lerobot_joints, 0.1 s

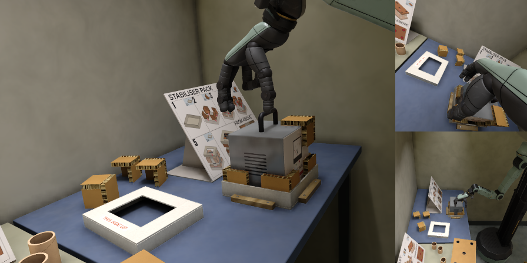R joints -11 15 105 -13 -87 29, 652 85 259, 1 11 -99, 94 -34 -3, 95, tips 20 -1 149, 30 113 150, 8 113 150, -13 48 79. Torso joints 839. Base. Camera 398 680 354, 53 -82 -22, -85 -52 -10
{"j1.pos": -10.6, "j2.pos": 15.0, "j3.pos": 105.2, "j4.pos": -12.9, "j5.pos": -86.7, "j6.pos": 29.5, "grip.pos": 82, "thumb_x.pos": 19.6, "thumb_y.pos": -1.1, "thumb_z.pos": 148.8, "index_x.pos": 30.4, "index_y.pos": 112.9, "index_z.pos": 150.0, "middle_x.pos": 8.2, "middle_y.pos": 113.0, "middle_z.pos": 149.7, "ring_x.pos": -13.2, "ring_y.pos": 48.5, "ring_z.pos": 79.3, "t1.pos": 838.6, "forward.pos": 0.0, "left.pos": 0.0, "turn_left.pos": 0.0}

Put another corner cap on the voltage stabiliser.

{"j1.pos": -10.5, "j2.pos": 15.2, "j3.pos": 104.7, "j4.pos": -13.1, "j5.pos": -86.6, "j6.pos": 29.8, "grip.pos": 82, "thumb_x.pos": 19.7, "thumb_y.pos": -1.0, "thumb_z.pos": 148.8, "index_x.pos": 30.3, "index_y.pos": 112.5, "index_z.pos": 149.9, "middle_x.pos": 8.1, "middle_y.pos": 112.7, "middle_z.pos": 149.8, "ring_x.pos": -13.2, "ring_y.pos": 48.3, "ring_z.pos": 78.8, "t1.pos": 838.6, "forward.pos": 6.2, "left.pos": 0.0, "turn_left.pos": 0.0}
